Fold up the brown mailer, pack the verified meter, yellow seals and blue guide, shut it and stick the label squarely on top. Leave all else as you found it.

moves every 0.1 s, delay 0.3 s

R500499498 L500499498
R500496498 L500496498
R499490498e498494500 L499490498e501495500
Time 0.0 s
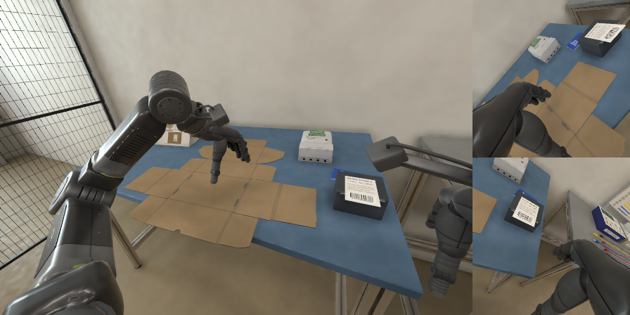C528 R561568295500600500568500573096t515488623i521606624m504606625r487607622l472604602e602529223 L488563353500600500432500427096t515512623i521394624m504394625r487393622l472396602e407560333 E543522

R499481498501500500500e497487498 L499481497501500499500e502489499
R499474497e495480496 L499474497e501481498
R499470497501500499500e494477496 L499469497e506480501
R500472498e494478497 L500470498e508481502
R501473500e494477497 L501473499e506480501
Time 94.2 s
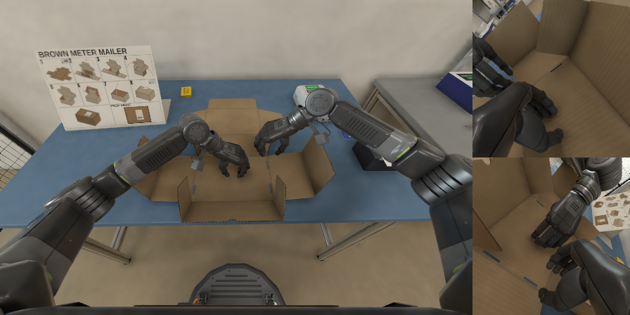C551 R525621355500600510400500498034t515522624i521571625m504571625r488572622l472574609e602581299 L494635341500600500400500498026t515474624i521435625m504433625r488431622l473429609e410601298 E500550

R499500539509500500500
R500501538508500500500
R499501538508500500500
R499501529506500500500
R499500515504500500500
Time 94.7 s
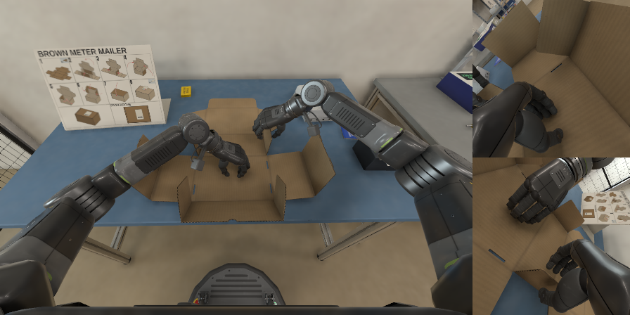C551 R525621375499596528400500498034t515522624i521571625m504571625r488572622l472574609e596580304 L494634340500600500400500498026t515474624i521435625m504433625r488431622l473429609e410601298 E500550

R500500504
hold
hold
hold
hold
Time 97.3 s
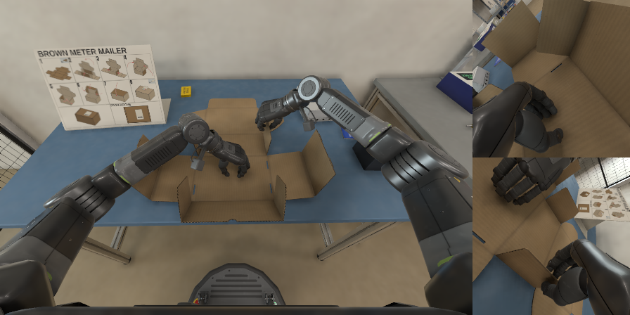C551 R525621384499594534400500498007t515534624i521559625m504553625r488552622l472554610e590580307 L494634340500600500400500498026t515474624i521434625m504432625r488431622l473429609e410601298 E500550

Ri500496500
Rt500503499i500499500r500499500l500498500
Rt501511497i500497498m501497498r500497500l500496500
Rt502518494i500494497m501495498
Rt502521492i499492496m501493497
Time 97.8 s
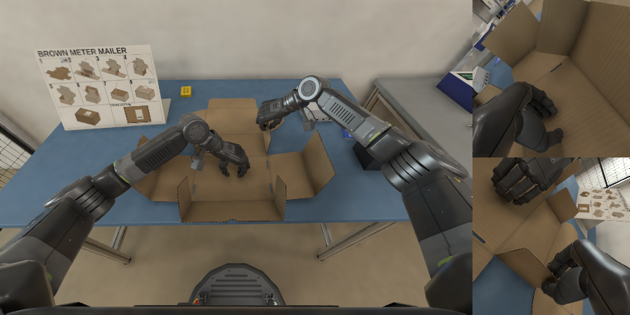C551 R525621384499594534400500498003t515534624i521553625m504551626r488551622l472553609e590580307 L494634340500600500400500498026t515474624i521434625m504432625r488431622l473429609e410601298 E500550

Rr501495498
R500495496502501500500i499492497m500492496
R500488488505501500500r501495497
R501483481507500500500e525495486
R501482476507500500500r501496498 L498514498
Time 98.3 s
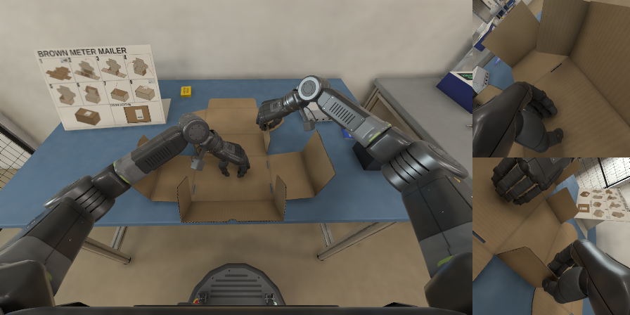C551 R525621384499594535400500498000t515538624i520551624m505551626r487549623l472549609e590580307 L494634340500600500400500498026t515474624i521434625m504432625r488431622l473429609e410601298 E500550

R500484474507500500500
R499487472507500501500t502520492r501498499
R500490471507500501500
R500493469507500500500
R500497468507500500500
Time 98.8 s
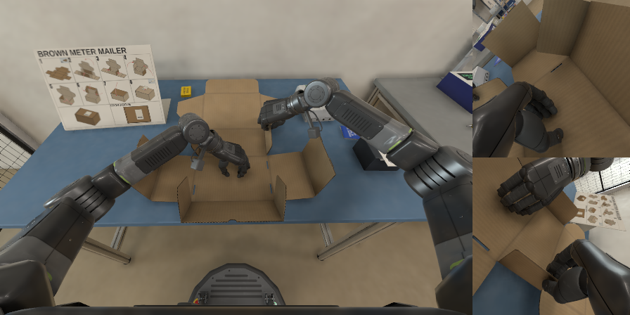C551 R525614376500589545400501498000t515537624i520551624m504551625r488548621l472549609e600579301 L494634340500600500400500498026t516474624i521434625m504433625r488431622l473429609e410600298 E500550

R500501468506500500500
R501504469506501500500
R501507469507501500500
R501510470507500500500
R501513471506500501500t504520492i500495497m501494497
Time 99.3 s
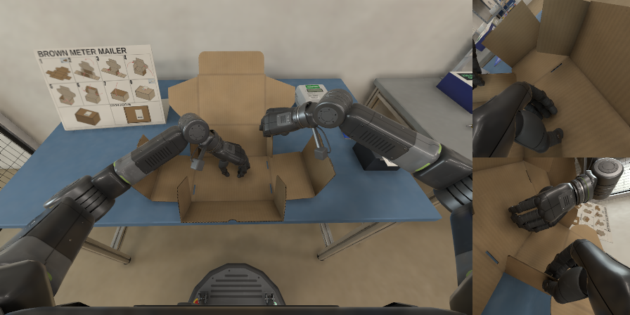C551 R525610363499582557400500497000t514537624i520550624m504550625r488550622l472549609e610579292 L494634340500600500400500498026t515474624i521434625m504433625r488431622l473429609e410601298 E500550

R501516474506501501500
R501520475506501500500
R500517482504500500500
R501512491t506520492
hold
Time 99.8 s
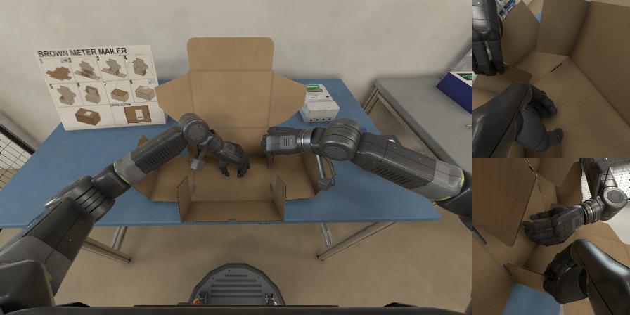C551 R526613350498573568400500498000t513537624i521550624m504550625r488550622l472549609e617582282 L494634340500600500400500498026t515474624i521434625m504432625r488431622l473429609e410601298 E500550

hold
R501504502 L498511498
L498493499i500497500
Rt507520492i500495498r500495497 L498472499t500502500i500496500m500498500r499499500l500498500
L496452497t500504500i500496500m500497500r499498500l500497500
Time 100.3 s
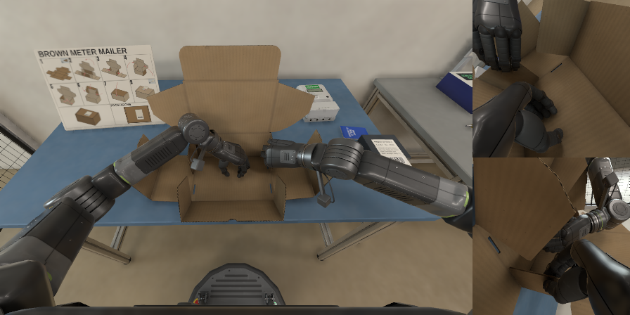C551 R525617345498570571400500497000t513538624i521551624m504550625r488550622l472549609e619584278 L494634341500600501400500498026t515474624i521434625m504432625r488431622l473429609e410601298 E500550

L493443494
L490445490i500498500r500498500
L487446488
L483449485499500499500
L477452484498500497500
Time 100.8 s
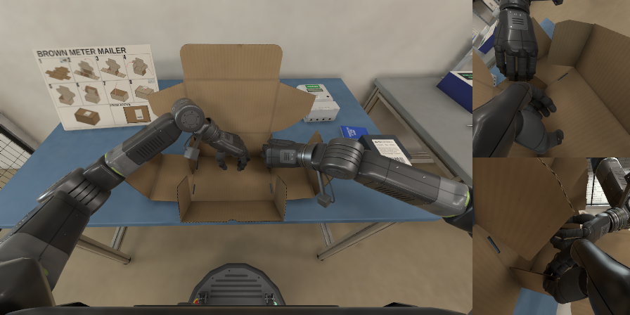C551 R525617345498570571400500497000t514538624i521551624m504550625r487550622l472549609e619584277 L493620339500600500400500498032t515477624i521430625m504430625r487429622l472427609e408595300 E500550

L468463482497500494500
L458474480495501491500
Rt508520492 L450484479494501489500
L447492479493501488500
L450504480493501488500
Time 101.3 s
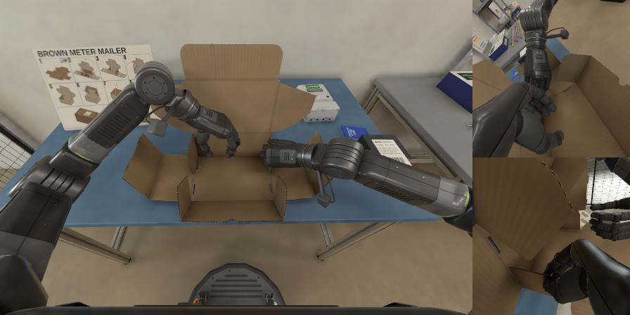C551 R525617345498570571400500497000t514538624i521551624m504550625r487550621l472549609e619584277 L484597331504600498400504498033t515477624i521429625m504429625r487428622l472426609e400587301 E500550

L457516482493501489500
L474532488495501492500
L491542495
L502544499
L505539500
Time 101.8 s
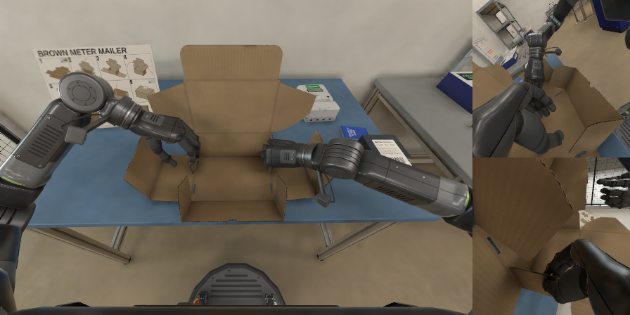C551 R526617345498570571400500497000t514538624i521551624m504550625r487550621l472549609e619584277 L461595321523597489403523498033t515477624i521429625m504429625r487428622l472426609e381589280 E500550

L505533501e502509492
L504528500
L502518500
hold
hold
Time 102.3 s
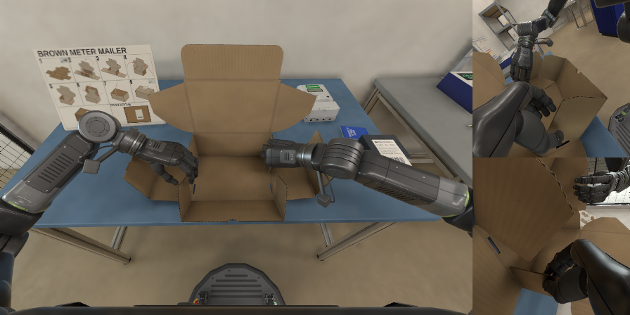C551 R525617345498570571400500497000t515538624i521551624m504550625r487550621l472549609e619584277 L460614320526596486403526498033t515477624i521429625m504429625r487428622l472426609e379596271 E500550

hold
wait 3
L499499500
hold
hold
hold
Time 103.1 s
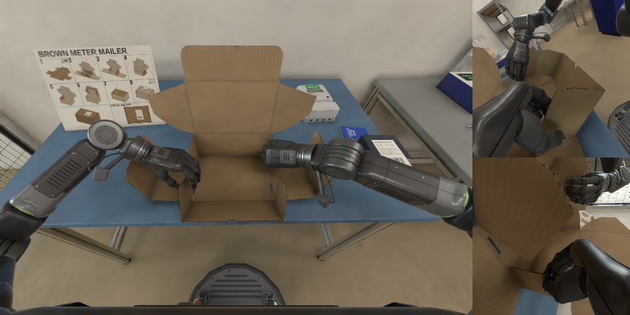C551 R525617345498570571400500497000t515538624i521551624m504550625r487550621l472549609e619584277 L460618320526596486403526498033t515477624i521429625m504429625r487428622l472426609e380597270 E500550

Lt500497500i500502500m500503500r500503500l500502500
Lt500495500i500504500m500505500r500505500l500505500
Rt508521492r502495498 Lt500495500m500505500r500505500
Lt500495500i500504500m500505500r500505500l500505500
Lt500496500i500504500m500505500r500505500l500505500
Lt500496500i500504500m500505500r500505500l500505500
Lt500496500i500504500m500505500r500505500l500506500
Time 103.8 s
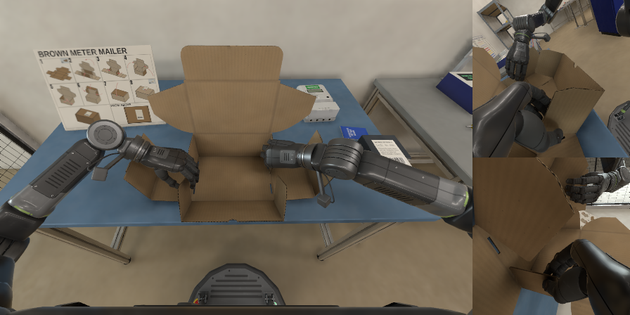C551 R525617345498570571400500497000t515538624i521551624m504550625r487550621l472549609e619584277 L460618320526596486403526498026t515473624i521432625m504433625r487432622l472430609e379597270 E500550

Lt500496500i500504500m500505500r500505500l500506500
Lt500496500i500504500m500506500r500505500l500506500
Lt500496500i500504500m500506500r500506500l500506500
Lt500495500i500504500m500506500r500506500l500506500
Lt500495500i500504500m500505500r500506500l500505500
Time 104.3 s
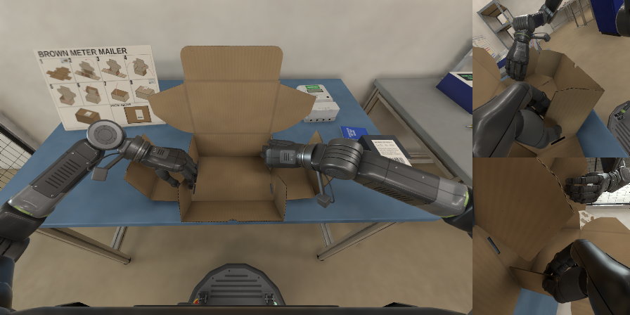C551 R525617345498570571400500497000t515538624i521551624m504551625r488550622l472549609e619584277 L460618320526596486403526498013t515467624i521438625m504441626r487440622l472438610e379597270 E500550

Lt500495500i500504500
Lt500500499i500504500m500501499
Lt500500499i500505500
Li500505500
Lt500494499i500501499m501502499r500504500l501503500
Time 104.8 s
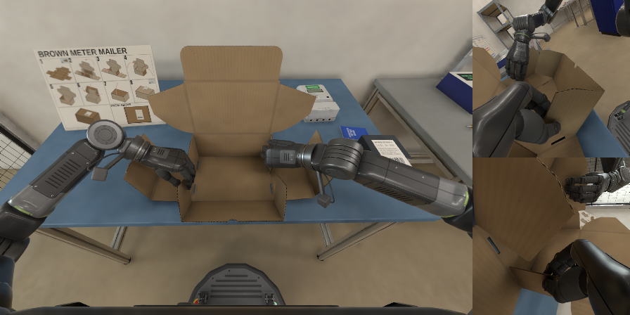C551 R525617345498570571400500497000t515538624i521551624m504551625r488550622l472549609e619584277 L460618320526596486403526498002t515462625i521444625m503448626r487448622l472446610e379597270 E500550

Lt501489497i500501498m501503499
Lt501485496i500503498m501504499
Lt501487496r501504498
L502500502m500504498
L504502509
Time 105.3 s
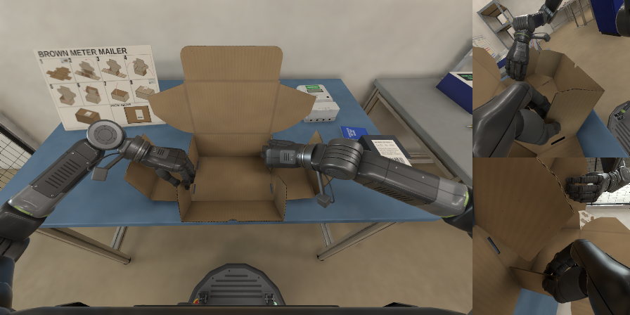C551 R525617345498570571400500497000t515538624i521551624m504551625r488550622l472549609e619584277 L460618320526596486403526498000t515462624i521447625m504448625r487450623l472449610e379597270 E500550

L507505517
R502504502499501500500t509521491i499495498m500493496 L506509523
L504512524
L501515522
L501518519t499488496m500505498r501507497
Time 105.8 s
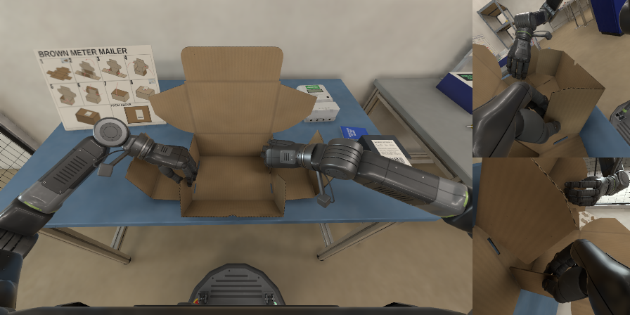C551 R526617345498570571400500497000t515538624i521551624m504551625r488550622l472549609e619584278 L461620324526596486403526498000t516461624i521447625m504448626r487449623l473450610e382598273 E500550

L500521514
L501522510
L501517505t498490496m501507496r501501500
Rt507520492m501493497
Lt499489496m501505497r500499500
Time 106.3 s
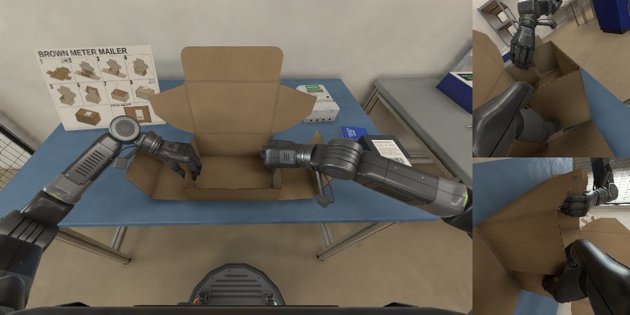C551 R525617345498570571400500497000t516539624i521552624m503551625r488550622l472549609e619585278 L461627333526596486403526498000t517460624i521446625m504447626r487453621l473450610e387601278 E500550

hold
hold
R500500502500500500500
hold
Rt506520492
R501501502
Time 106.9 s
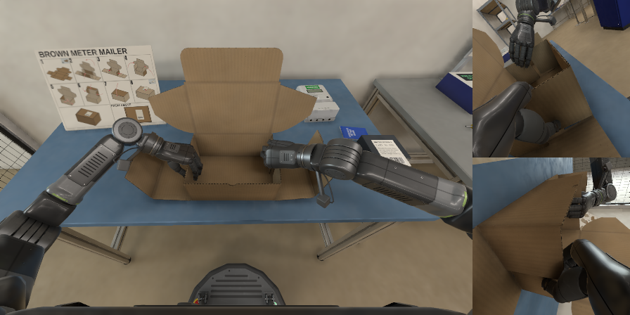C551 R525618345498570571400500497000t516538624i521552624m503551625r488550622l472549609e619585278 L462628334526596489403526499000t517460624i521446625m505447626r487453621l473450610e388602278 E500550

Rt505518493m501494497r500496498
Rt502508497i500498499m501497498r500498499
Rt500499500i500501500m500501500r501500500
Rr500501500l500501500
Rt501499500i500502500m499502500r500502500l500502500
Rt501499500i500503500m500502500r500503500l500504500
Rt501497500i500504500m500504500r500504500l500505500
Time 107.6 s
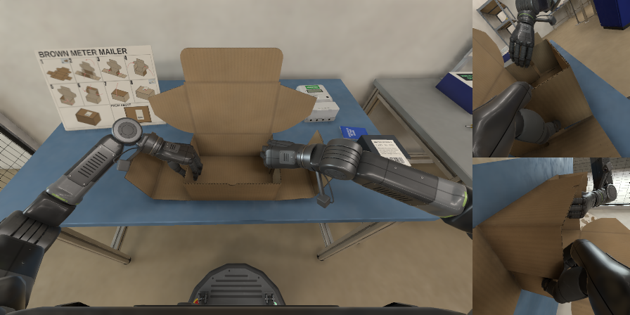C551 R525618345498570571400500497000t516537624i521552624m503551625r488550622l472549609e619585278 L462628334525596489403525499000t517460624i521446625m505447626r487453621l473450610e388602278 E500550

Rt500491500i500510501m500513500r500510500l499515500
Rt499492500m501512500r500508499l500512500
Rt499495500i500507501r500509500l500508500
Rt499499500r500506500l501505500
hold
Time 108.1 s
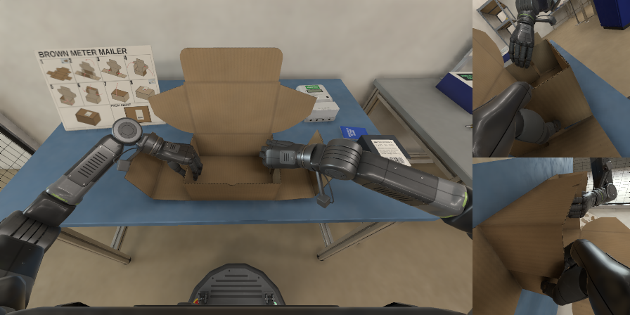C551 R526618345498570571400500497009t517533624i521558624m503557625r488556622l472556609e619585278 L462628334525596489403526499000t517460624i521446625m505447626r487453621l473450610e387602278 E500550

Ri500501500
R498497495497501500500
R495493487494501500500
R492489480492501500500
R490488477491501500500
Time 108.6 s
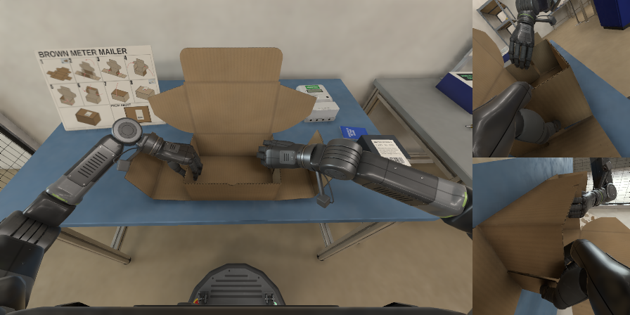C551 R525618345498570571400500497022t515528624i521565625m504566625r488566621l473567609e618585278 L462628334526596489403526499000t517460624i521446625m505447626r487453621l473450610e387602278 E500550

R495476483488501500500
R502460492485501500500
R518455502483500500500
R534463506483499501500
R548473509484499503500
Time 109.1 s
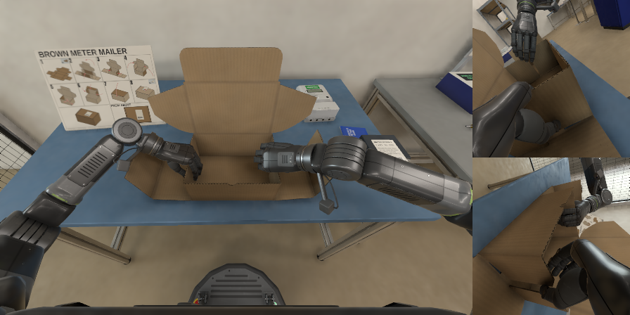C551 R523612336499579561400500499022t515528624i521565625m504566625r488566621l473567609e618583280 L462628334526596489403526499000t517460624i521446625m505447626r487453621l473450610e387602278 E500550

R554479510485500504500
R556483511486500504500
R556485511486499504500
R556489510486499503500
R556496508486499502500
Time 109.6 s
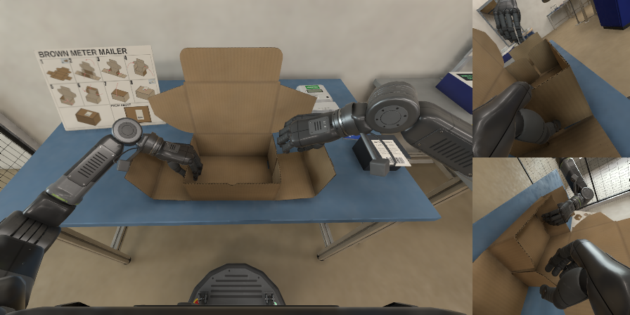C551 R539596337496592539400497499022t515528624i521565625m504566625r488566621l473567609e624570277 L462628334525596489403526499000t517460624i521446625m505447626r487453621l473450610e387602278 E500550

R557503507486500501500
R556510506487500500500
R555514505487499499500
R554516504487499499500e499498503
R539512504490499499500
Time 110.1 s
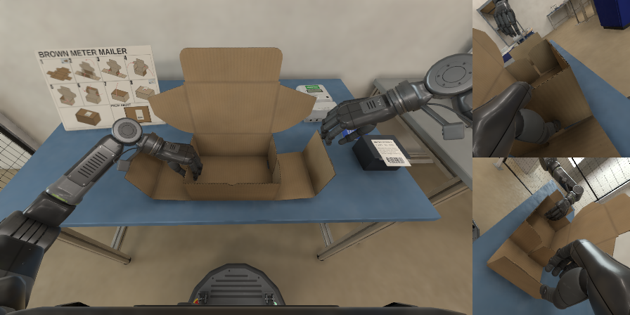C551 R566592339491598517400491499022t515528624i521565625m504566625r488566621l473567609e628567270 L462628334525596489403525499000t517460624i521446625m505447626r487453621l473450610e387602278 E500550

R520506503
hold
hold
hold
hold
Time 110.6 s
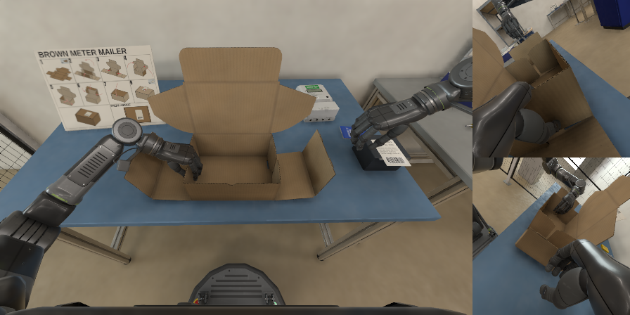C551 R587598340490600500400490499022t515528624i521565625m504566625r488566621l473567609e627566271 L461628334525596489403525499000t517460624i521446625m505446626r487453621l473450610e387602278 E500550

hold
R498500502
hold
hold
R498499502
hold
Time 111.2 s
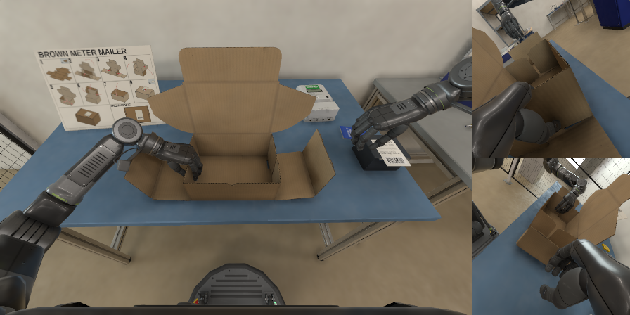C551 R587598340491600500400491499022t515528624i521565625m504566625r488566621l473567609e627566271 L461628334525596489403525499000t517460624i521446625m505446626r487453621l472450610e387602278 E500550

hold
R502523502t500496500i500504500m500504500r500504500l500505500
R504545502t500494500i500507500m500506500r500507500l500507500
R503561501t500494500i500506500
R499559501
R489556501
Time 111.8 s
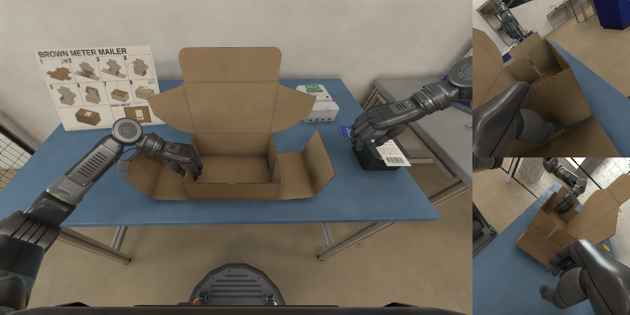C551 R587600341491600500400491499023t515528624i521566625m504567625r488567621l473568610e627567271 L462628334525596489403525499000t517460624i521446625m505446626r487453621l472450610e387602278 E500550

R478549501
R468531501
R464514500500500502500e496506505
R466495501500500507500
R469484501500500512500
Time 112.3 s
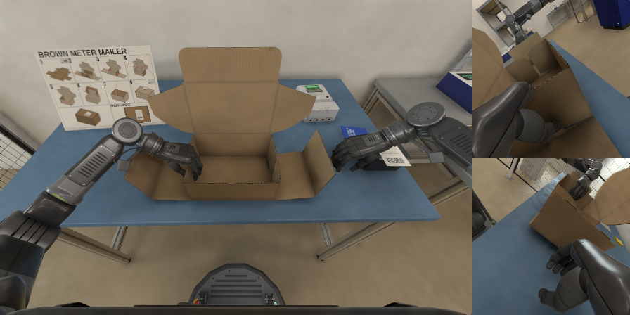C551 R585627340491600500400491499035t515522624i521572625m504572625r488573621l473574609e625576270 L461628334525596489403525499000t517460624i521446625m505446626r487453621l472450610e387602278 E500550

R475480502500500516500
R478483501500500519500
R482487502500500521500 L499508500
R483490502500500522500
R484491502500500521500
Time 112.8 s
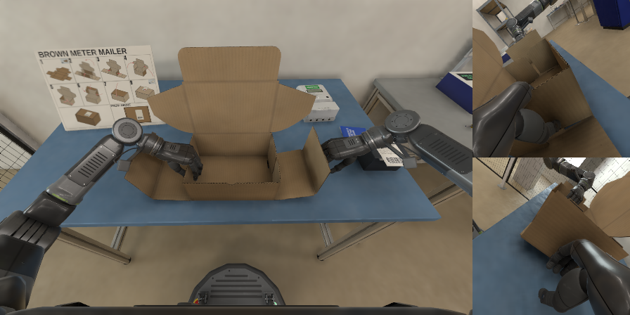C551 R569626340478598500402478499035t515522624i521572625m504572625r488573621l473574609e624578272 L462628334525596489403525499000t517460624i521446625m505446626r487453621l472450610e387602278 E500550

R483491502500500521500
R482491502500500521500m500502501
R479490502499500521500
R475488500499500518500i500502501m500503501e488523499
R470484499499500514500i500503501e487526498
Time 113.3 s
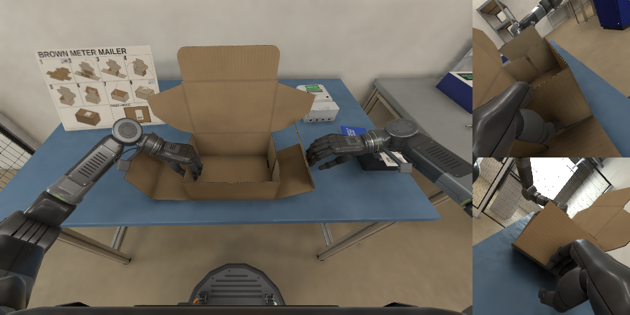C551 R560620341446584500416446499034t515522624i521570625m504571625r488573621l473574609e622585271 L461629334525596489403525499000t517460624i521446625m505446626r487453621l472450610e387602278 E500550

R466484498500500509500e486526498
R464484499500500505500e487520501
R463485499e490511504
R463486500
R463488500500500496500
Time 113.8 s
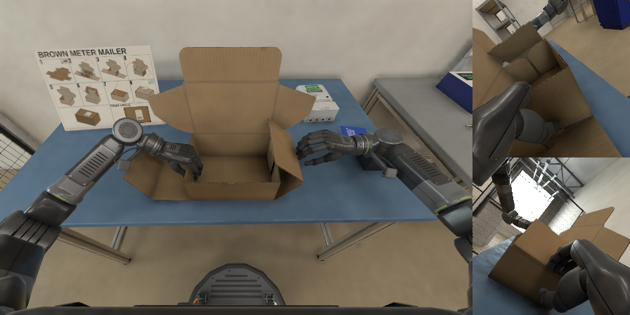C551 R548613340424566500434424499035t515522624i521572626m504573625r488573621l473574609e616595271 L461629334525596489403525499000t517460624i521446625m505446626r487453621l472450610e387602278 E500550

R463491501500500492500i500500499
R469495501500500487500
R474501500500500482500i500499500
R479505500500500479500m499514506
R483507500500500478500m499517507e501479519
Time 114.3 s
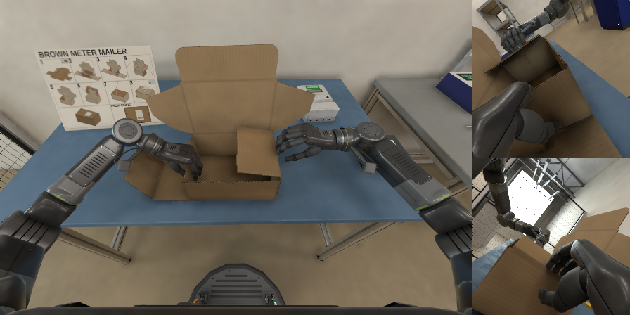C551 R531607340426568500432426499033t515522624i521573626m504567623r488573621l473574609e613598274 L461629334526596489403526499000t517459624i521446625m505446626r487453621l472450610e387602278 E500550

R491505501500500478500e501477518
R495506501500500478500m500500501
R495509501500500479500m500496499
R495513501500500479500
R495520500500500479500
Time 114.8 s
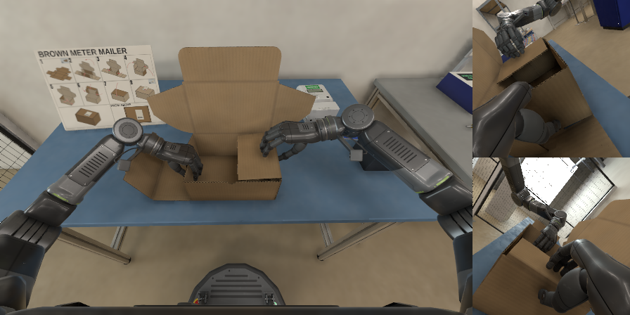C551 R524608340452588500412452499038t515521624i521572626m504576626r488573621l473574609e613589282 L462629334525596489403525499000t517460624i521446625m505446626r487453621l472450610e388602278 E500550

R496526500500500479500t500501500
R502531500500500479500t500502500 L499506499
R507531501500500481500
R508521501501500488500t500501500
R506511501501500494500m501497499
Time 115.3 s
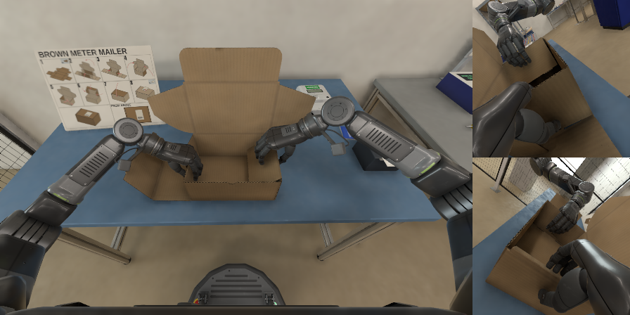C551 R523617340485599500401485499036t515521624i521572626m504573625r488573621l473574609e609584291 L462629334525596488403525499000t517460624i521446625m505446626r487453621l472450610e388602278 E500550

R504503500t500499500i500497499r500499500
hold
Ri500496499m500496500
Rt500505500i500499500m499500500r499500500l500496500
Rt500505500i500501500
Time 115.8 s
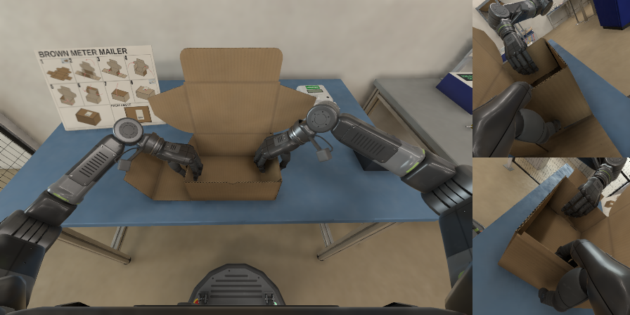C551 R526625340503600501400503499036t515522624i521574626m504574625r488573621l473574609e607583294 L462629334525596488403525499000t517460624i521446625m505446626r487453621l472450610e388602278 E500550

Rr500501500l500496500 Lt500490497i499505498m500507497
Rt500504500l500495500
Rt500504500m501500500l500495500
R502501501i500500501l500498500
Rt500504500i500500501l500501500
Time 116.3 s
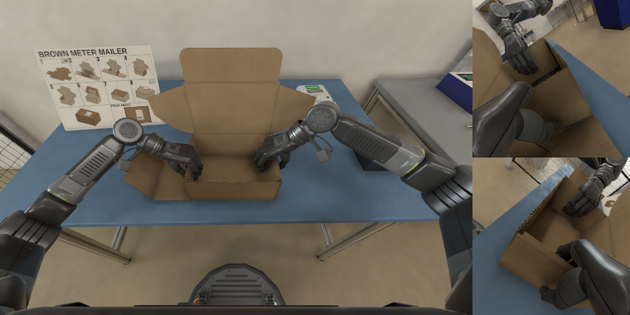C551 R526625340504600501400504499034t515527624i521575625m503575625r487574622l473570610e607583294 L462629334525596488403525499000t517460624i521446625m504447626r487453621l472450610e388602278 E500550

Ri500499500
Rt499503500i500499499
Rt499503500
Rt500503500
Rt501505498i500496499m500498499l500502500
Rt502520492i500487498m500494498r500497500
Rt504532484i499480496m500489497r500495499
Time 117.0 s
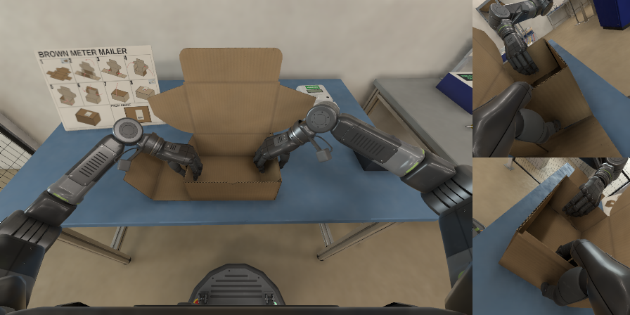C551 R526625340504600501400504499028t515533625i521576625m504576625r488575621l473570610e607583294 L462629334525596488403525499000t517460624i520446625m504447626r487453621l472450610e388602278 E500550

Rt504534482i499479495m500488497r500494499
Ri499481495r500494499l500498499
Rt504528485i500483495m500492498
Rt504526487i500483495r500496500
Rl500499500
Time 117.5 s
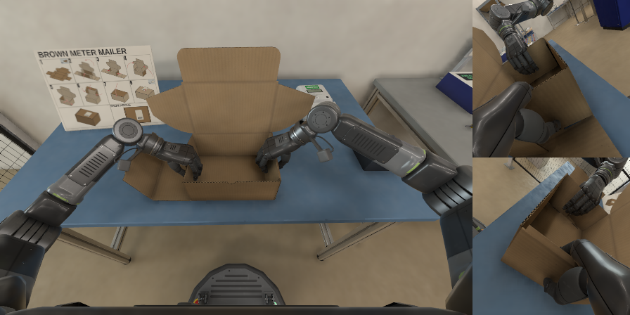C551 R527626340504600501400504499013t515542621i521569625m504570624r488570621l473572610e606583293 L461629334525596488403525499000t517460624i520446625m504446627r487453621l472450610e387602278 E500550

R496499500t503520491i499488497m500495499
R498503500500500497500t501507497i500496499m500499499r500500499
R501506500500500494500t500500499i500501500m500501500r500501500l500501500
R504507500500500491500t500499500i500502500m500502500r500502500l500502500
R507508500499500490500t500499500i500502500m500502500r500503500l500503500
R508509500499500490500t500498500i500501500m500502500r500503500l500504500
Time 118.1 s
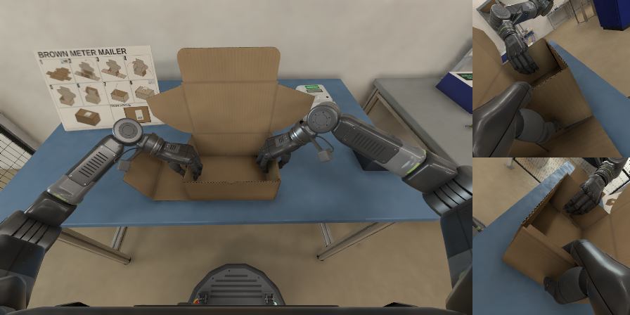C551 R527626340505600501400505499011t515542621i521568625m504569624r487568621l473569609e606583294 L461629334525596488403525499000t517460624i520446625m504446627r487453621l472450610e387602278 E500550

R509509501500500491500t500497500i500501500m500502500r500503500
R509512501500500492500
R509515500499501493500
R508518500498501494500i500497499m500498499r500500499e498500502 Lt500489496i500504498r500499501
R508520499497501495500
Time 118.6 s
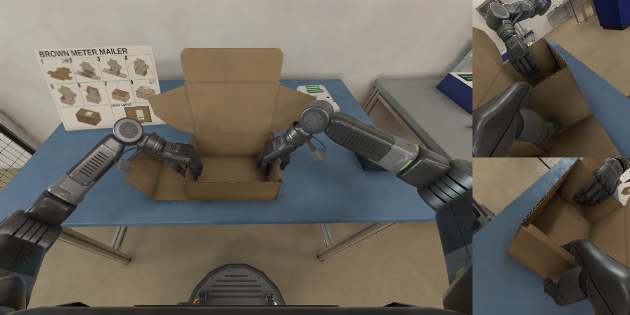C551 R530628340519598501402519499020t515539621i521574625m504574624r487574621l473573609e605581296 L462629334525596488403525499000t517460624i520446625m504447627r487453621l472450610e388602278 E500550

R508520499r500499500
R509519498i499498499r500498500
R509518498i499498500r500496500
Rm500499500r500497500
hold
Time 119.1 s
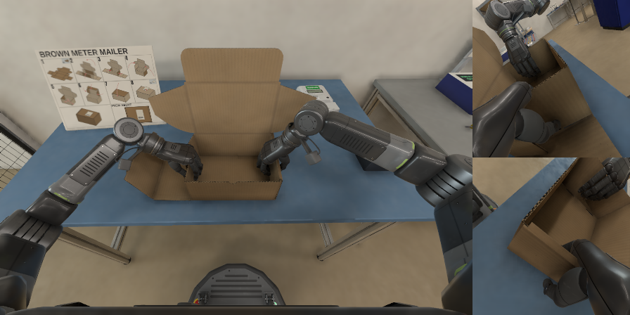C551 R530629341527596505404527500021t515538621i522574624m504574623r487574620l472574609e604580299 L462629334525596488403525499000t517459624i521446625m504447627r488453621l472450610e389602279 E500550

R507516498495501502500t501502500i500495500m500499501r500500501
R504515498495501506500t502516494i500487498m500495500r500498500
R502514498495501510500t504527487i500481496m500492499r501496499
R500511499496501512500t503521489i500485496r501495499l500499500
R499510499496501513500t502515494m500495499r500497500l500496500
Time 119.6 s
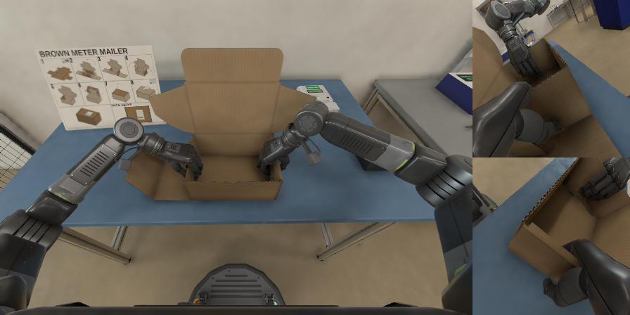C551 R530630341525597505403525499019t515539621i521572625m504573624r487572621l472574609e604580298 L462629334525596488403525499000t517459624i521446625m504447627r488453622l472450610e389602279 E500550

R497509499496501514500t501510497i500495499m500499501
R497508499496501513500t501506498i500501500m500502501
Rt500504499i500505502m500504502
Rt500503499i500507502m500504501
Rt499488502m500500501r500500501
